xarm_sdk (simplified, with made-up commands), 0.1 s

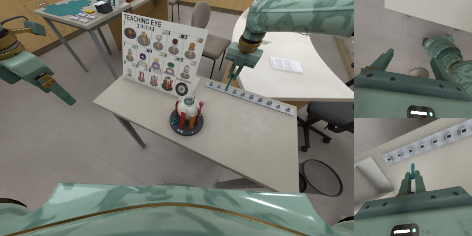R 596 -226 129, 1 1 -100, -51 -86 -1, 12. L 383 360 220, -1 0 -100, -42 -91 1, 96. Base. Camera 158 2 478, 52 2 -86, 4 -100 0
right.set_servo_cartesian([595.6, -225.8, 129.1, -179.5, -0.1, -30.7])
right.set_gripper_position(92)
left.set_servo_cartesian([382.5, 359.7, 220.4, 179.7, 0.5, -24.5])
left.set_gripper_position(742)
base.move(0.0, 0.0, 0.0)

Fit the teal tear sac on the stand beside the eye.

right.set_servo_cartesian([579.0, -166.1, 131.3, -179.8, 0.3, -37.5])
right.set_gripper_position(0)
left.set_servo_cartesian([382.5, 360.0, 220.4, 179.7, 0.4, -24.5])
base.move(0.1, 0.0, 0.0)
